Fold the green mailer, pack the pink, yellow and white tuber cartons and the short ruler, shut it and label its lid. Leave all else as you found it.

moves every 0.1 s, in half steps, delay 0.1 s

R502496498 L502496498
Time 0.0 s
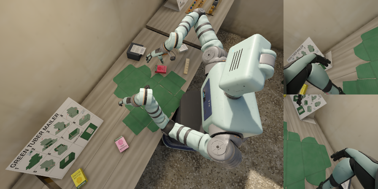C566 R508678388500600500401500514081t513490603i518589604m503590605e575644445 L469684317500600500599500486080t513510603i518411604m503411605e525699286

hold
Le487500483
Le483500475
L502498496
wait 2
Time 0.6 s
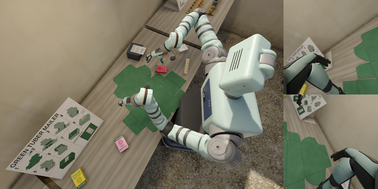C566 R508678388500600500401500514081t513490603i518589604m503590605e575644445 L469684317500600500599500486080t513510603i518411604m503411605e523699283

hold
B498503494
B493509482
B488516470
B484523458
B480529447
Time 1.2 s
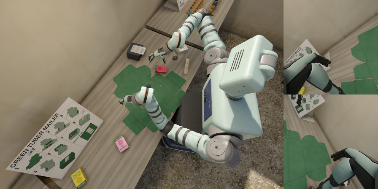C566 R514679389500600499402501519081t513490603i518589604m503590605e584644441 L471685320500600499598500481080t513510603i518411604m503411605e524699283

B477533438
B475536432
B473539427
B473540426
B474539427
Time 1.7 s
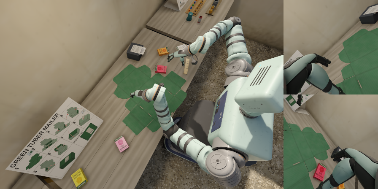C566 R545678384500600500409500542081t513490603i518589604m503590605e625644419 L487684328500600500591500458080t513510603i518411604m503411605e529699280

B475538431
B476534437
B479529445
B483524455
B487518466
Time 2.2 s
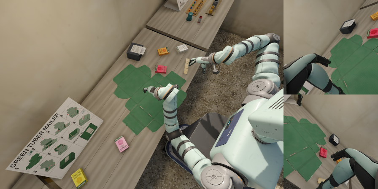C566 R574678372500600500423500563081t513490603i518589604m503590605e661644386 L504684332500600500577500437080t513510603i518411604m503411605e532699275

B492511479
hold
hold
hold
hold
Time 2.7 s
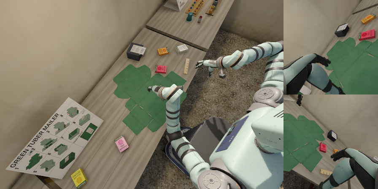C566 R582678368500600500427500569081t513490603i518589604m503590605e669644376 L508684333500600500573500431080t513510603i518411604m503411605e533699274

hold
hold
hold
hold
hold
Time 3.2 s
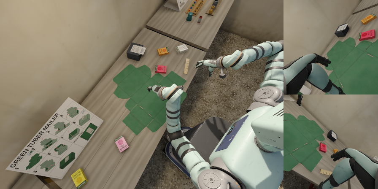C566 R582678368500600500427500569081t513490603i518589604m503590605e669644376 L508684332500600500573500431080t513510603i518411604m503411605e533699274

L500498498500502500500
L498500496500508500500
L492508494500518502500
L488516493498530502500
L485522489498540502500
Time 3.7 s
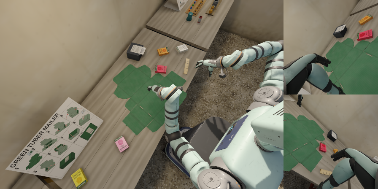C566 R582678368500600500427500569081t513490603i518589604m503590605e669644376 L508685333499600500568500426080t513510603i518411604m503411605e530700272

L485528483498550504500e423506436
L485534473496560504500e412502418
L486540459496568502500e407494402
L489542446498570500500e408482388
L493542436498570496500e414470378
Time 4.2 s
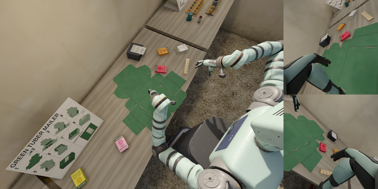C566 R582678368500600500427500569081t513490603i518589604m503590605e669644376 L504695327494600497524499403080t513510603i518411604m503411605e509701253

L496536426500566492500e424456374
L496530420505558490500e438446371
L496522418507550488500e452436374
L496512422509538486500e464428386
L493504430513526485500e475426397
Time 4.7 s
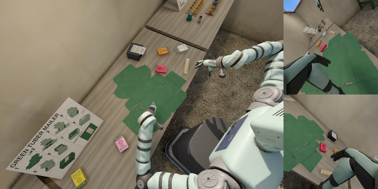C566 R582678368500600500427500569081t513490603i518589604m503590605e669644376 L503705308498600502466501406080t513510603i518411604m503410605e490688218

L489498438513518489500e486430413
L486494451512510491500e495438430
L486492463510504494500e499448448
L491494474508500496500e500462466
L495496484504500498500e501478482
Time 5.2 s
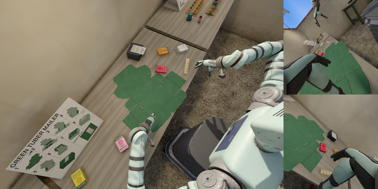C566 R582678368500600500427500569081t513490603i518589604m503590605e669644376 L500705293507599513453515413080t513510603i518411604m503410605e486670196

hold
hold
hold
hold
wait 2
L502494498
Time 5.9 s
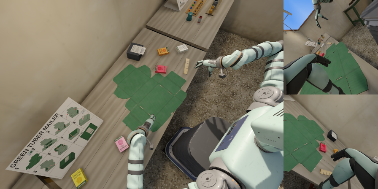C566 R582678368500600500427500569081t513490603i518589604m503590605e669644376 L499705292508599515454517413080t513510603i518411604m503410605e487667193

hold
L502496498
L502496498
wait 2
Lm500501500
Li499500500m500513500
Li497500500m500540488
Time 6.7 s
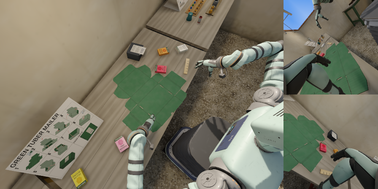C566 R582678368500600500427500569081t513490603i518589604m503590605e669644376 L499704291508599515454517413080t513510603i518411604m503411605e487667193

Li496500500m501547471
Li496500500m502537460
Lm502517468
hold
hold
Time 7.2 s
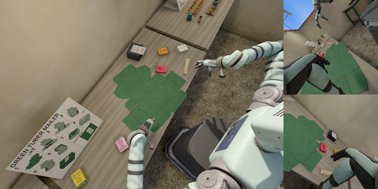C566 R582678368500600500427500569081t513490603i518589604m503590605e669644376 L499704291508599515454517413060t513510603i513412604m505463566e487667193

Lm500500498
R502498498500498500500
R500502496498494498500
R496510494496484492500
R490520493492470490500e490522506
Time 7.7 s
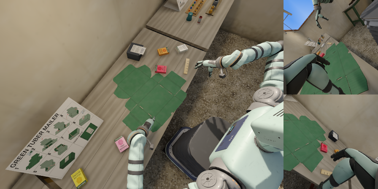C566 R581679367502600499425502566081t513490603i518589604m503590605e669644376 L499704291508599515454517413060t513511603i513412604m505463562e487667193

R485528489489458489500e488522507
R481532485488450491500e480530507
R477534485488442495500e478536507
R473540483488436501500e478540507
R467538486490432508500e474542505
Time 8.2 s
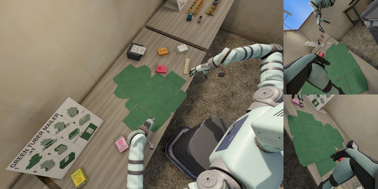C566 R576688364513599492404514524081t513490603i518589604m503590605e665652378 L499704291508599515454517413060t513511603i513412604m505463562e487667193

R461538488491434516500e474542505
R461536490493438522500e476542503
R462534492497446526500e476542501
R462532494501454528500e478538499
R466528494503462528500e480532499
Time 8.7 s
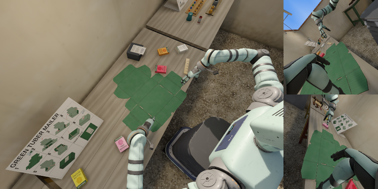C566 R565699361500599490406497467081t513490603i518589604m503590605e659663379 L499704292508599515454517413060t513511603i513412604m505463562e486667193

R474522497503472524500e486526499
R480516499503482518500e490520498
R488508499503490512500e492512498
hold
hold
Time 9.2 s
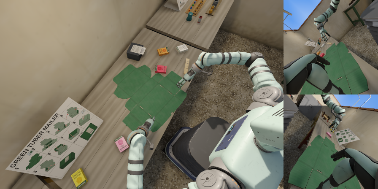C566 R558704361486598490416483448081t513490603i518589604m503590605e655669378 L499704291508599515454517413060t513511603i513412604m505463562e486667193

hold
hold
hold
R504494498
hold
hold
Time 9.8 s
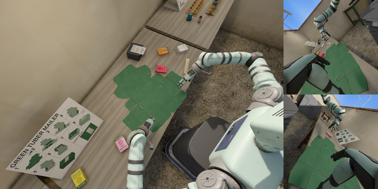C566 R558704361485598491416483448081t513490603i518589604m503590605e655669378 L499704291508599515454517413060t513511603i513412604m505463562e486667193

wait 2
Ri499500500m500489500
Ri497500500m500467492
Ri496500500m501452473
Ri496500500m502460461
Rm502479466
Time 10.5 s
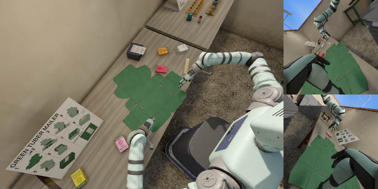C566 R558704361485598491416483448067t513490603i515589604m504549590e656669378 L499704291508599515454517413060t513511603i513412604m505463562e486667193

Rm501494481
hold
hold
R502510498500498500500t500504501i500495501m500500499 L502510498t500496501i500505501
R502524498t500508500i500490497 L502524498t500492500i500510497
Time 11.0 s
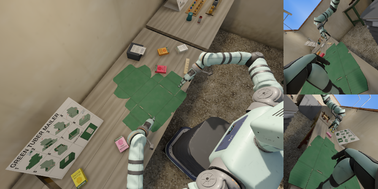C566 R558704361485598491416483448060t513490603i513587604m505537563e656669378 L499704291508599515454517413060t513510603i513413604m505463562e486667193

R500528500t500511496i500488492 L502530500t500489496i500512492
R500528500t500513490i500491489 L502528500t500487490i500509489
R502528498t500512487i500492488 L502528498t500487487i500508488
R502528498t500508496i500498499 L502528498t500492496i500502499
R502528498t500511499i501490497m500500498 L502528498t500489499i501510497m500500498
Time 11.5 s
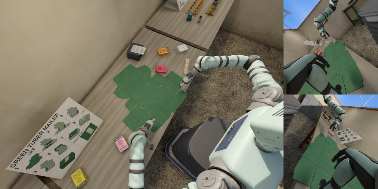C566 R558713361486598490417483448034t513507594i513570594m505537563e655674377 L499713291508599515454517413033t513492594i513430594m505463562e488672193

R502528498t500502497i500499497m500499500 L502528498t500499497i500501497m500500501
R502528500t500503499i500496498m500500499 L500528498t500497499i501504498m500500499
R502528500t501511496i502489495m500500498 L500528500502500500500t501489496i502511495m500500498
R500528498t500498498i500502499m500500501 L502528498t499502498i499498499m500500501
R500528498502500502500m500500501 L502528498i499495499m500500501
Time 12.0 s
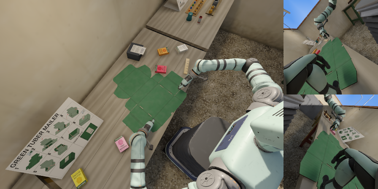C566 R558722361486598490417483448019t513517593i514560591m505537561e655679375 L499722291509598516454518413019t513483593i514440591m505463561e490677193

R502528498 L502528498500500502500
R502528498 L502528498
R502528500500500500500 L502526500
R502528500 L502526500
R502526498 L502528498
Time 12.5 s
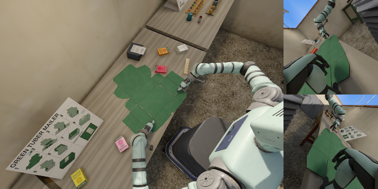C566 R558730361485598491417482447030t513510591i513568591m505537562e655684373 L499730291508598516453518413029t512490591i513432591m505463562e492682194

R502524498 L502524498
R502512498 L500514498
R502504500
Rt500499500 Lt501501500
hold
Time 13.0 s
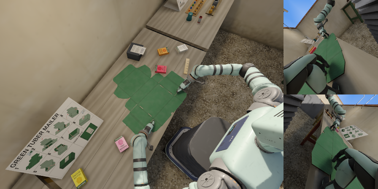C566 R558734360485598491417483447029t513511591i513568591m505537562e654686372 L499734291508598516454517413028t512489591i513432591m505463562e493685194

L502504502
R498502494 L506502504
R494500490 L510500507
R492500490 L510500509
R494500490t501499500 L510502507
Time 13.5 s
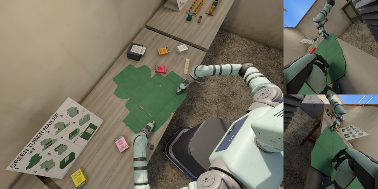C566 R557734359485599491417483447030t512510591i513568591m505537562e654686372 L500734292508599515453517413029t512490591i513432591m505463562e493685195

R494502490 L510502507
R494502490 L508502508
L506502504
R498500494 L504500502
R498492496t502501500 L504492502t502500500
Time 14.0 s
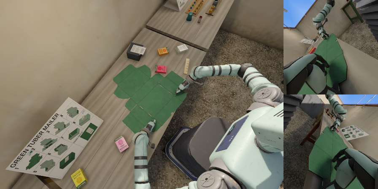C566 R556734358485599492417483447031t512509591i513568591m505537562e652687372 L501734294507599515453517413030t512491591i513432591m505463562e493686197

R500482496 L504482502t502499500
R498472494 L506472504
R498466490t502502499 L508466504
R493460486496500504500t502503499 L512458509504500498500t501497499
R485454481494500508500 L519452515508500496500
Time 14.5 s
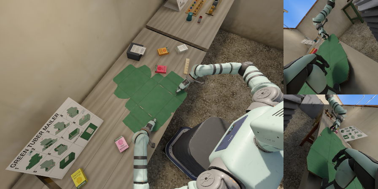C566 R555728357485598491417482447031t513509591i513568591m505537562e653684373 L502728295508598516453518413031t513491591i513432591m505463562e491683196

R479450475493500510500t500501499 L523452523512500493500t500499499
R472452465491500514500t499500500 L532454530516500491500t499500500
R464462458489500519500 L538462538517500489500
R462474456489502519500t499499500 L542474542519498489500
R460488456489514519500 L542488544522486491500
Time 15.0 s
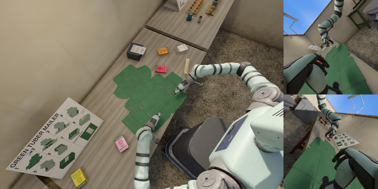C566 R547717348472595483420467450029t514511591i513568591m505537562e649685373 L510717304515595528456532416029t513489591i513432591m505463562e491684199

R460502456489524521500 L540502542522476491500
R464516460489524523500 L538516538522476491500
R470526463491518522500 L534526532524482493500
R479534473493516520500 L527534523522486495500
R485538481495514518500 L519538517518486495500
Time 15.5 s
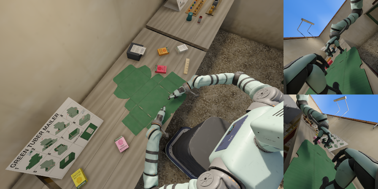C566 R536721338452585481421448468030t513510591i513568591m505537562e647699364 L520721315516585550473552419029t513490591i513431591m505463562e500699203

R491534486497508512500 L513534511512490497500
R496526490498502506500e499520476 L508526506508496500500
R498518494e497512486 L506518502
R500510498 L502510500
R500504498
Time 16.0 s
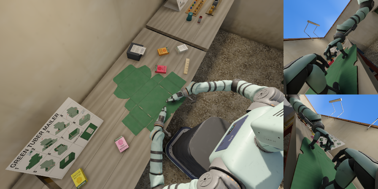C566 R534729335445581481424441473030t513510591i513568591m505537562e648707356 L523729318515581557479559422029t513490591i513432591m505463562e508707202

hold
hold
hold
R527482513505494488500 L475484479488510503500t499501500e462464494
R554468529511488473500 L446470457474518507500
R562476543513484469500 L437476445471518511500t500501500
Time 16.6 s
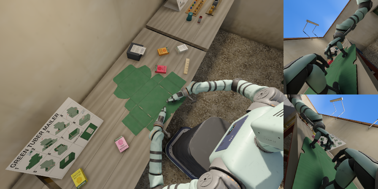C566 R536728336448584482422445471030t513510591i513568591m505537562e649705358 L520728316515583554476556421029t513489591i513431591m505463562e505704202

R561492551513482471500 L439488439471518511500
R561498555513482473500 L441496435471518511500
R559504557513484473500 L443504437471518513500
R553522551513488475500 L449522442473514511500
R542538540511492479500 L458538454476510509500
